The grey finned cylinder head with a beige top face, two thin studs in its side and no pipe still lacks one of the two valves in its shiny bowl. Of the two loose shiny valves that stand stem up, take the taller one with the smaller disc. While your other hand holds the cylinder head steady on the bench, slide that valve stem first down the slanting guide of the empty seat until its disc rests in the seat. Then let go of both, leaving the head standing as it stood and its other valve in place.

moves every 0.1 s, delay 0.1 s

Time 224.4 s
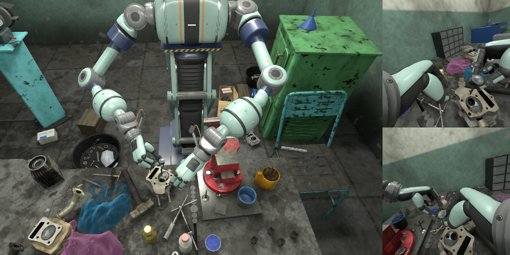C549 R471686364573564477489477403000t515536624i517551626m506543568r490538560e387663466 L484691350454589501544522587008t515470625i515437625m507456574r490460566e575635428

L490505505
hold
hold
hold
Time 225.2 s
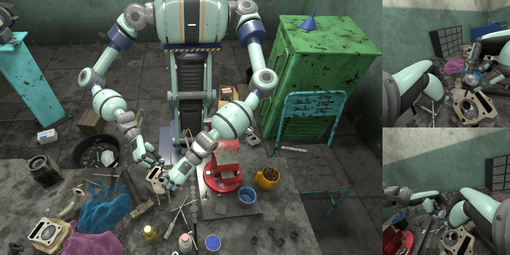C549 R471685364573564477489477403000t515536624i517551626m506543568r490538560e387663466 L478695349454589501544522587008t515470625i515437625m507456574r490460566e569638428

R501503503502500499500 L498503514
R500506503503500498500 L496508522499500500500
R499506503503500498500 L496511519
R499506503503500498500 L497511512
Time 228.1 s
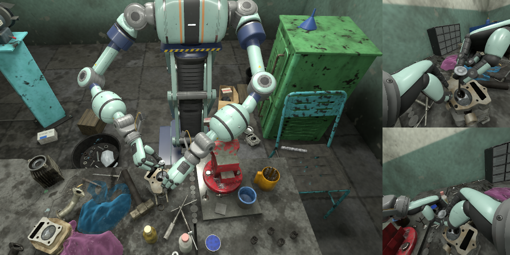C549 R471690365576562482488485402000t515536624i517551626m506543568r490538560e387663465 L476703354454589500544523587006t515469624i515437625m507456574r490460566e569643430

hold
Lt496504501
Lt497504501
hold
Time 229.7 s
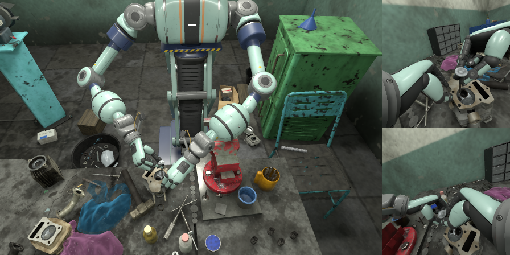C549 R470690365576562481488486402000t515536624i517551626m506543568r490538560e386662466 L476702355454589500544523587008t514470625i515437625m507456574r490460566e569643430

R494499507500502500500 L490498510500500499500e486498497
R496500504 L492502510
L497504507
L499506506
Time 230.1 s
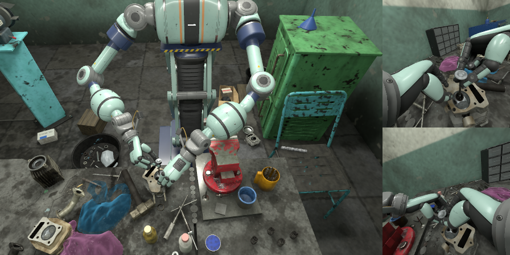C549 R468690367576562480486485402000t515536624i517551626m506543568r490538560e385663469 L473702356455589500544522587007t515469625i515437625m507456574r490460566e568643429

L500506506
L500503507
hold
Lt499502500
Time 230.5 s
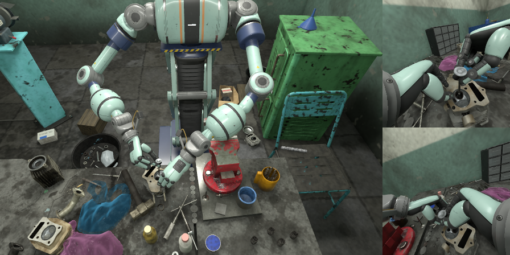C549 R468690367576562480486485402000t515536624i517551626m506543568r490538560e385663469 L473703356455589500544523587006t516468624i515437625m507456574r490460566e567644430

L500502506
R501499502 Lt498503500
hold
hold
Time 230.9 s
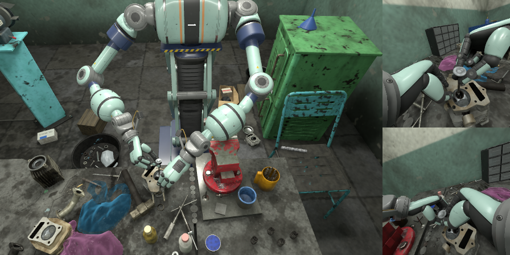C549 R468690367576562480486485402000t515536624i517551626m506543568r490538560e385663469 L472704356454589500544523587006t517468624i515437625m507456574r490460566e566644430

Lt496504500
hold
Lt495504501
Lt495504501
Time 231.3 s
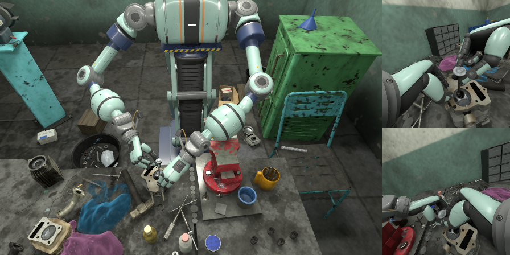C549 R468690367576562480486485402000t515536624i517551626m506543568r490538560e385663469 L472704356454589500544523587006t517468623i515437625m507456574r490460566e566644430

hold
Lt495505501
hold
R498500502500501500500
R494502503500502500500 Lt495505501
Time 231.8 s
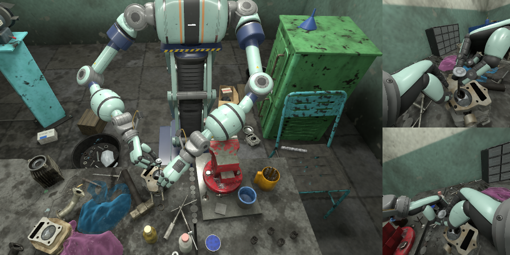C549 R468690367576562480486485402000t515536624i517551626m506543568r490538560e385663469 L472703356454589500544523587007t516469624i515437625m507456574r490460566e566644430

R494504503500502500500
R496504501 Lt495505501
R498505500 Lt495506501
R499505499 L502502506
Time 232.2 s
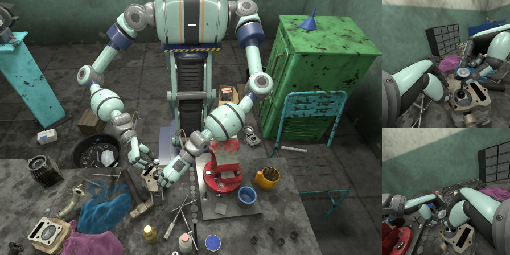C549 R465692367575562478484485402000t515536624i517551626m506543568r490538560e384663470 L472703356454589500544523587007t515469624i515437625m507456574r490460566e566644430

R500504500
R500502501
hold
hold
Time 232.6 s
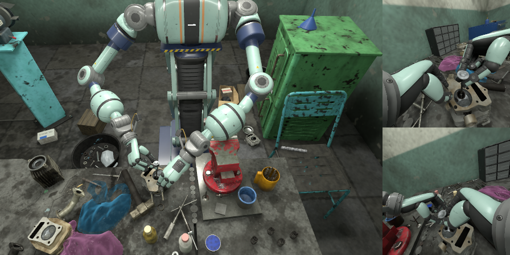C549 R465694366575562478484485402000t515536624i517551626m506543568r490538560e385664470 L472703356454589500544523587007t515469624i515437625m507456574r490460566e566644430

R499504500
R498509498499500500500 Lt496506501
R498510498
R498509499
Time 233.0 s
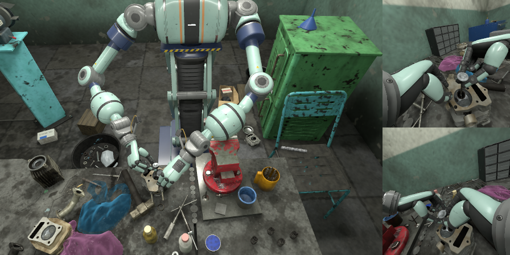C549 R464696365575562478484485403000t515536624i517551626m506543568r490538560e385664470 L472703356454589500544523587007t515469624i515437625m507456574r490460566e566644430

R499506499
R500503500
hold
hold
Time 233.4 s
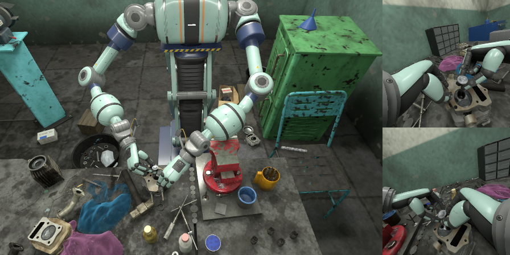C549 R464699364575562478484485403000t515536624i517551626m506543568r490538560e386664469 L472703356454589500544523587008t515470625i515437625m507456574r490460566e566644430

Lt497506501
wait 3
R502500502
hold
hold
R500499502
Lt497506500
R500500501
R500501501
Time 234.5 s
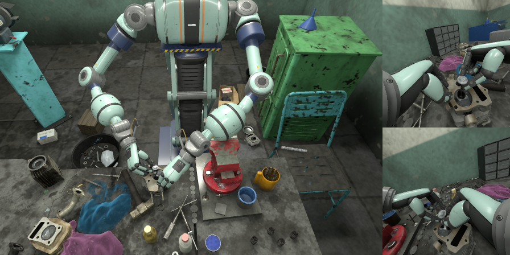C549 R464699364575562478484485403000t515536624i517551626m506543568r490538560e386664469 L472703356454589500544523587008t515470624i515437625m507456574r490460566e566644430

R500501501
R500501501 Lt497505501
R501501501
R501501502
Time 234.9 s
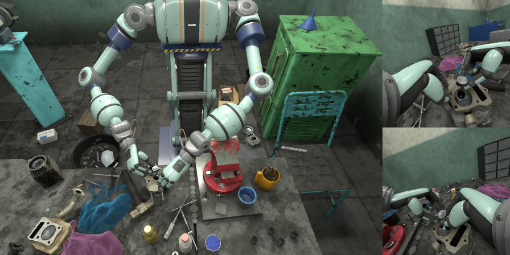C549 R463700364575562478484485403000t515536624i517551626m506543568r490538560e386664469 L472703356454589500544523587008t515470624i515437625m507456574r490460566e566644430

hold
hold
hold
R503501503498501503500
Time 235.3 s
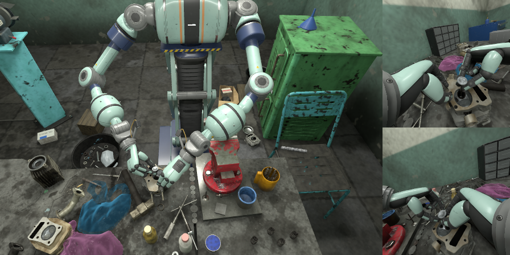C549 R463700364575562478484485403000t515536624i517551626m506543568r490538560e386664469 L472703356454589500544523587008t515470624i515437625m507456574r490460566e566644430

R504502504495501506500 Lt497504502
R505503505494501506500
R505504504493501507500
R504506504494501507500
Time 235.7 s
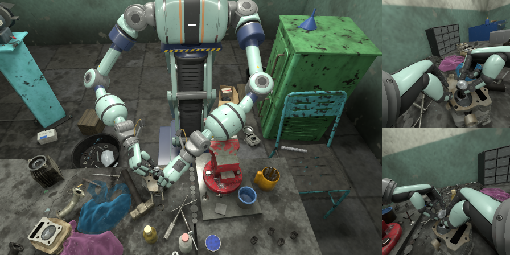C549 R465702365569566472484476404000t515536624i517551626m506543568r490538560e389669472 L472703356454589500544523587007t515469625i515437625m507456574r490460566e567644430

R503506503495501505500 Lt497505500
R502503502497501503500
hold
hold
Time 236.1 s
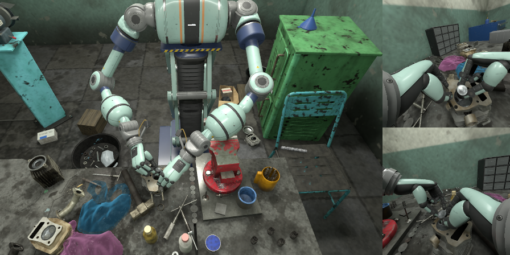C549 R465704365564569467484469406000t515536624i517551626m506543568r490538560e393674475 L472703356454589500544523587008t515470625i515437625m507456574r490460566e567644430

hold
Rt500503499i500498499
Rt501500500i500501500
Rt500499500
Lt497504500
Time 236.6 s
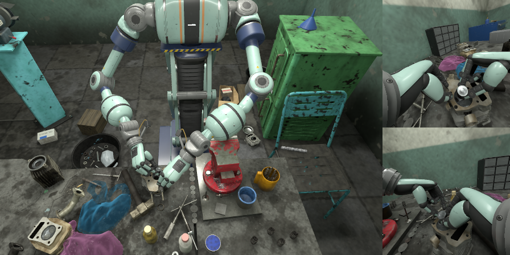C549 R465704365564569467484469406000t515534625i517551625m506543568r490538560e393674475 L472703356454589500544523587008t515470625i515437625m507456574r490460566e567644430

Rt500500499i500503501
Ri499504501
Rt500496500i499510501
Rt500492500i498514500m500500503r500501503
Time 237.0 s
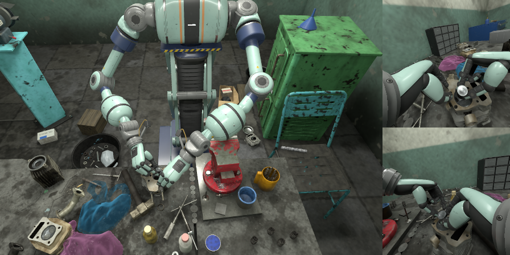C549 R465704365564569467484469406000t515533624i517552626m506543568r490538560e393674475 L472703356454589500544523587008t515470624i515437625m507456574r490460566e567644430

Rt500490500i498515499m500500504r500501504
Rt500492500i499512498m500500505r500501504 Lt497504501
Ri499506499m500500502r500501503
Rm500500502r500501502
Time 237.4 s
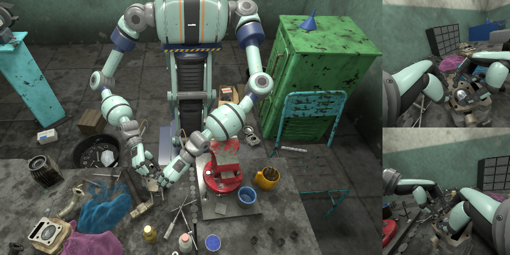C549 R465704365564569467484469406018t515523624i515568625m506543573r490539564e393674475 L472703356454589500544523587008t515470624i515437625m507456574r490460566e566644430

Rt501501500r500501502
Rt500502500
hold
Rt500502500
Rt500501500
R501499502
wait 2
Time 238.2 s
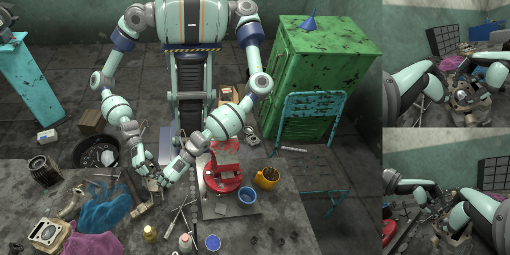C549 R466703365564569467484469406017t515525624i515569625m506543574r490540566e393674475 L472703356454589500544523587008t515470624i515437625m507456574r490460566e567644430

R500498501
hold
hold
hold
R497490504t500496500i500504500 L501492506t497508501i499496500
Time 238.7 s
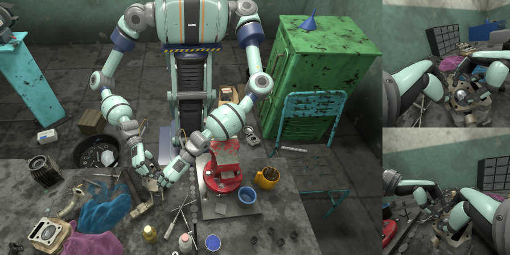C549 R466703365564569467484469406017t515525624i515569625m506543574r490540566e393674475 L472703356454589500544523587008t515470624i515437625m507456574r490460566e567644430

R492480506t500492500i500508500 L502480506t498512501i500492500
R488470508t500490500i500511500 L506468504t501511500i500490500
R485463510t500490500i500510500 L511464503t502508499i500489500e510478494
R482458512 L518460502t502507499i500490500e514475494
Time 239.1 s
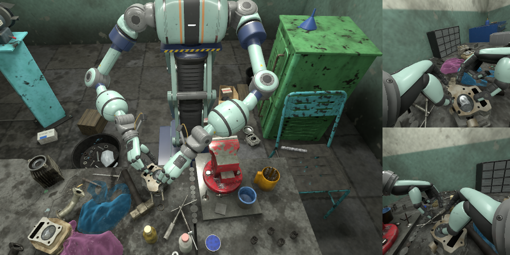C549 R461693367564569467484469406030t515516624i515578625m506543574r490540566e388670476 L474694355455589499544523587024t514482625i515429625m507456574r490460566e570640429

R481457512 L521458501i500493500e517475496
R480457512e476468494 L522457500t501502500e516476497
R481459511 L521460499e512480498
R488474507 L513474501e505487499
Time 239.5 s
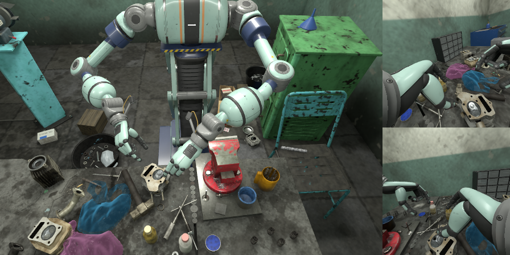C549 R453674372564569467484469406037t515511624i515582625m506543574r490540566e376658478 L484676354455589499543523587033t515487624i515420625m507456574r490460566e580629427

R496492504
hold
R500500501
hold
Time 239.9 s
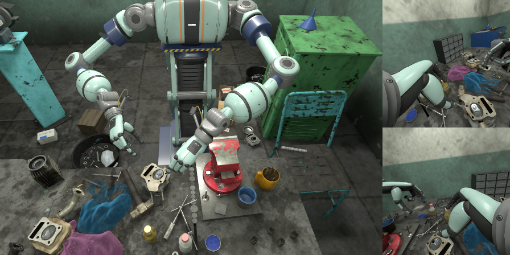C549 R451670372564569467484469406037t515511624i515582625m506543574r490540566e372652479 L486672354455589500544523587033t515487624i515420625m507456574r490460566e584625428

hold
hold
R499500503
hold
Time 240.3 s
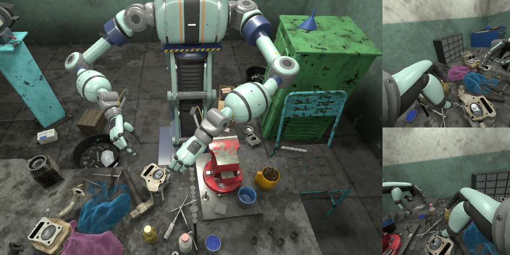C549 R451670373564569467484469406037t515511624i515582625m506543574r490540566e372652479 L486672354455589500544523587033t515487624i515420625m507456574r490460566e584625428

hold
hold
R500499502
hold
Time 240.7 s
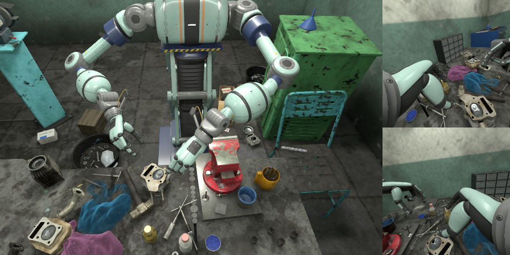C549 R451670373564569467484469406037t515511624i515582625m506543574r490540566e372652479 L486672354455589500544523587033t515487624i515420625m507456574r490460566e583625428

hold
hold
hold
hold
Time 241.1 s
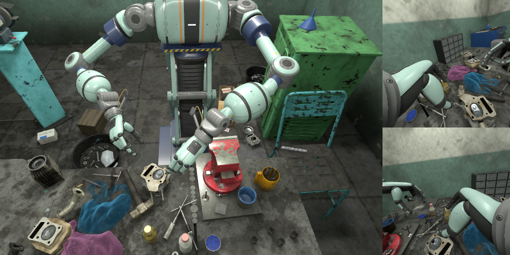C549 R451670373564569467484469406037t515511624i515582625m506543574r490540566e372652479 L486672354455589500544523587033t515487624i515420625m507456574r490460566e583625428

done
